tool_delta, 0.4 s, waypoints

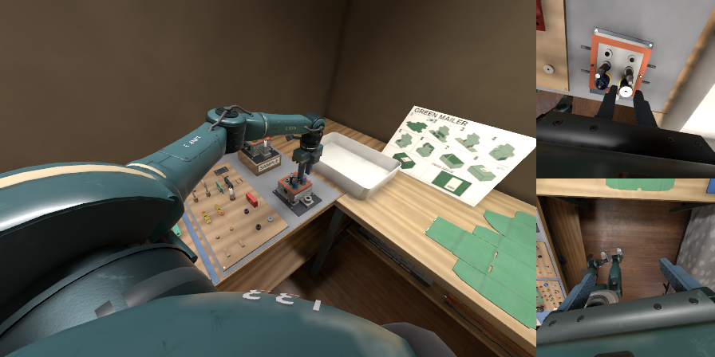R 452 87 -8, 0 100 0, 79 0 -62, 110. L 145 463 544, 0 100 0, 80 0 60, 29. Base. Head 38 42. Camera 580, 0 67 74, 100 0 0

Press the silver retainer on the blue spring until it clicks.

R500500500 L499501500500500500481 B500500500 E499500
